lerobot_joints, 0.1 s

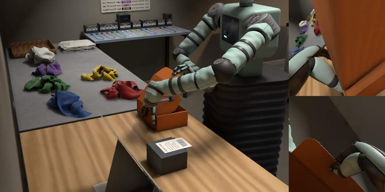R joints 50 10 -98 99 -28 -128 142, 374 81 224, 97 17 -15, 14 3 99, 0, tips 12 33 103, 17 43 106, 3 43 105. L joints 57 44 -72 70 119 -50 -44, 515 150 40, 0 0 -100, -24 97 0, 81, tips 13 11 103, 17 -89 104, 3 -90 105. Torso joints 321. Base. Camera 768 1468 686, -16 -92 -37, -98 18 -2
{"right_j1.pos": 50.5, "right_j2.pos": 10.4, "right_j3.pos": -97.7, "right_j4.pos": 98.8, "right_j5.pos": -28.5, "right_j6.pos": -128.1, "right_j7.pos": 142.0, "right_grip.pos": 0, "right_thumb_x.pos": 12.0, "right_thumb_y.pos": 33.3, "right_thumb_z.pos": 103.1, "right_index_x.pos": 17.4, "right_index_y.pos": 43.2, "right_index_z.pos": 105.6, "right_middle_x.pos": 2.6, "right_middle_y.pos": 43.4, "right_middle_z.pos": 105.2, "left_j1.pos": 56.8, "left_j2.pos": 43.9, "left_j3.pos": -71.5, "left_j4.pos": 70.0, "left_j5.pos": 119.5, "left_j6.pos": -50.3, "left_j7.pos": -44.0, "left_grip.pos": 100, "left_thumb_x.pos": 12.8, "left_thumb_y.pos": 10.8, "left_thumb_z.pos": 103.2, "left_index_x.pos": 16.8, "left_index_y.pos": -89.4, "left_index_z.pos": 104.0, "left_middle_x.pos": 3.5, "left_middle_y.pos": -89.6, "left_middle_z.pos": 105.5, "t1.pos": 321.2, "forward.pos": 0.0, "left.pos": 0.0, "turn_left.pos": 0.0}

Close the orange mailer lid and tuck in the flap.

{"right_j1.pos": 50.4, "right_j2.pos": 10.2, "right_j3.pos": -97.8, "right_j4.pos": 97.5, "right_j5.pos": -28.8, "right_j6.pos": -127.7, "right_j7.pos": 142.8, "right_grip.pos": 0, "right_thumb_x.pos": 15.5, "right_thumb_y.pos": 56.1, "right_thumb_z.pos": 91.7, "right_index_x.pos": 15.7, "right_index_y.pos": 24.6, "right_index_z.pos": 96.3, "right_middle_x.pos": 4.4, "right_middle_y.pos": 34.0, "right_middle_z.pos": 100.7, "left_j1.pos": 56.8, "left_j2.pos": 43.8, "left_j3.pos": -71.5, "left_j4.pos": 69.9, "left_j5.pos": 119.5, "left_j6.pos": -50.3, "left_j7.pos": -44.3, "left_grip.pos": 99, "left_thumb_x.pos": 13.3, "left_thumb_y.pos": 10.1, "left_thumb_z.pos": 103.8, "left_index_x.pos": 17.8, "left_index_y.pos": -89.0, "left_index_z.pos": 104.1, "left_middle_x.pos": 3.5, "left_middle_y.pos": -89.6, "left_middle_z.pos": 105.5, "t1.pos": 321.0, "forward.pos": 0.0, "left.pos": 0.0, "turn_left.pos": 0.0}
